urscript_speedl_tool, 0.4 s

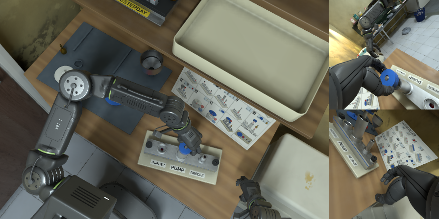R 334 1124 87, 0 100 0, -4 0 100, 33, tips 13 17 104, 20 62 105, 5 62 105, -8 34 55, -18 32 50. L 129 1035 230, -1 100 0, -77 -1 64, 40, tips 13 -12 104, 20 -64 105, 5 -64 105, -9 -36 47, -18 -35 42. Base. Camera 1251, 5 94 33, 100 -5 0

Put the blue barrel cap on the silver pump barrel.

speedl(in_tool([0.000, 0.000, 0.000, 0.00, 0.00, 0.00]), a=5) # right
rq_move(151) # right
set_thumb([0.000, 0.000, 0.000]) # right
set_index([0.000, 0.000, 0.000]) # right
set_middle([0.000, 0.000, 0.000]) # right
set_ring([0.000, 0.000, 0.000]) # right
set_little([0.000, 0.000, 0.000]) # right
speedl(in_tool([-0.002, -0.001, 0.077, 0.00, 0.00, 0.00]), a=5) # left
rq_move(176) # left
set_thumb([0.000, 0.000, 0.000]) # left
set_index([0.000, 0.000, 0.000]) # left
set_middle([0.000, 0.000, 0.000]) # left
set_ring([0.000, 0.000, 0.000]) # left
set_little([0.000, 0.000, 0.000]) # left
set_base([0.000, 0.000, 0.000])
